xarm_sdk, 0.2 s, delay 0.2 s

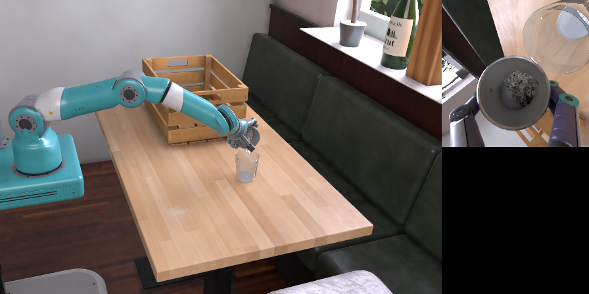R 695 -65 900, 62 56 -55, -70 6 -72, 68, tips 0 -44 122, 10 38 123, -10 39 123. Camera 76 -1326 1600, 34 81 -47, 93 -36 6
arm.set_servo_cartesian([695.1, -65.0, 900.2, -127.6, 25.4, -66.0])
arm.set_gripper_position(547)
arm.move_thumb(0.0, -43.9, 122.0)
arm.move_index(9.7, 38.0, 123.1)
arm.move_middle(-9.7, 39.2, 123.1)

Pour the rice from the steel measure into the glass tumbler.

arm.set_servo_cartesian([694.8, -74.5, 899.3, -123.0, 36.2, -66.5])
arm.set_gripper_position(427)
arm.move_thumb(0.0, -13.9, 116.9)
arm.move_index(9.7, 14.0, 119.1)
arm.move_middle(-9.7, 15.3, 119.1)
